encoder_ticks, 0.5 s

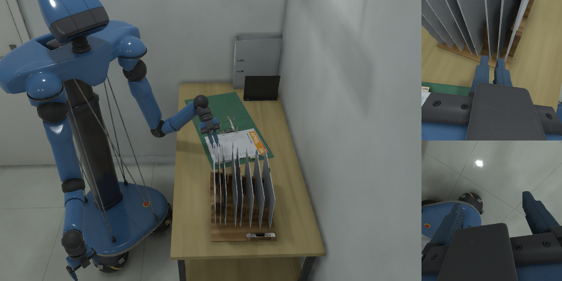R joints 31 14 90 0 -104 -31, 459 -443 713, 0 0 -100, 0 -100 0, 94. L joints 29 9 131 41 -98 -45, 528 304 969, 73 -32 -60, -51 -84 -18, 13. Torso joints 576. Base. Camera 1364 -659 2155, -50 55 -67, 74 67 1
2400,2210,3067,2048,868,1696,94,2383,2146,3533,2509,934,1540,13,576,0,0,2048

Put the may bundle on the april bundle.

2400,2209,3067,2048,868,1696,94,2439,2243,3373,2790,908,1503,13,576,0,0,2048
